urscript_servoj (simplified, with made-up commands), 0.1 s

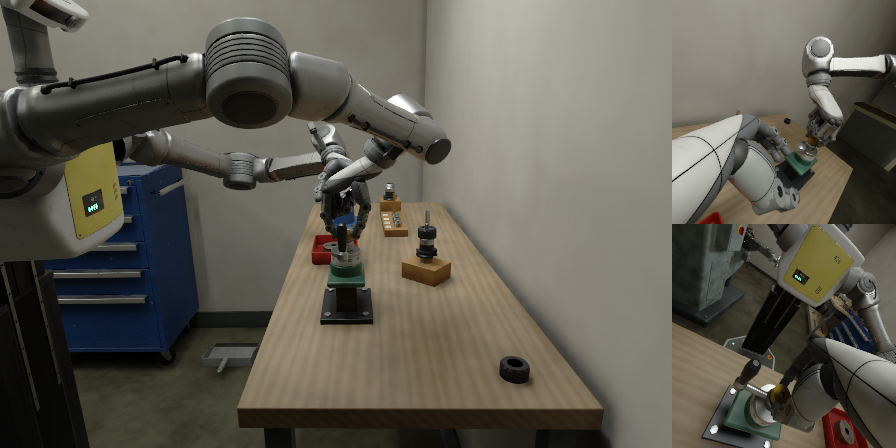R joints 100 36 -110 62 -31 93 50, 604 -78 162, 0 -1 -100, -95 31 0, 12, tips 15 31 134, 17 71 135, 7 49 68, -11 47 60. L joints 44 51 -34 88 -64 62 -171, 591 106 190, -46 -67 -58, -83 56 0, 47, tips 13 -19 134, 26 -82 135, 6 -83 135, -11 -43 71. Torso joints 711. Camera 523 -889 413, 7 96 -28, 100 -9 -3
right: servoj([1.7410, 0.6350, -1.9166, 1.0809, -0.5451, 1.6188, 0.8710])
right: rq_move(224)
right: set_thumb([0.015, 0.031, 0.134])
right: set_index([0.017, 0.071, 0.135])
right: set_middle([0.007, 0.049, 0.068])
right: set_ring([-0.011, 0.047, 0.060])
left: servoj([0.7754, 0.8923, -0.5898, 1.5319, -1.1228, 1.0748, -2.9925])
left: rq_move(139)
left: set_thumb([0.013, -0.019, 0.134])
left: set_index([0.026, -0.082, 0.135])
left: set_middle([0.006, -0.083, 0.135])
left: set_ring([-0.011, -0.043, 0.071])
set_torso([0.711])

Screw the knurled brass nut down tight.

right: servoj([1.7201, 0.7781, -1.8970, 1.2589, -0.4628, 1.3163, 1.2489])
right: rq_move(255)
right: set_thumb([0.017, 0.048, 0.129])
right: set_index([0.019, 0.057, 0.130])
right: set_middle([0.007, 0.048, 0.068])
left: servoj([0.7753, 0.8923, -0.5896, 1.5309, -1.1220, 1.0759, -2.9937])
left: rq_move(140)
left: set_thumb([0.014, -0.019, 0.134])
left: set_index([0.025, -0.082, 0.135])
